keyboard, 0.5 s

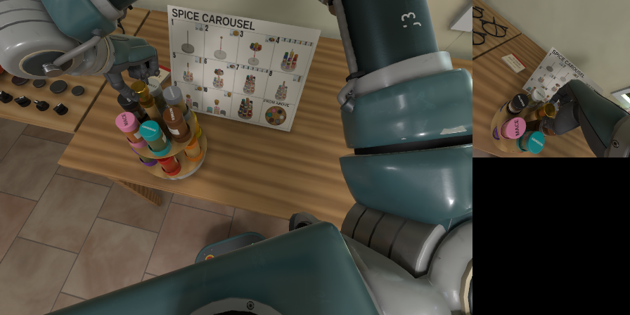R -193 340 305, -1 100 0, 26 1 97, 15, tips 15 25 124, 15 66 126, 7 45 63, -10 43 55, -22 42 51. Base. Head -17 66. Camera 642, 0 91 41, 100 0 0

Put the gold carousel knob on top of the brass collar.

> e60 x15
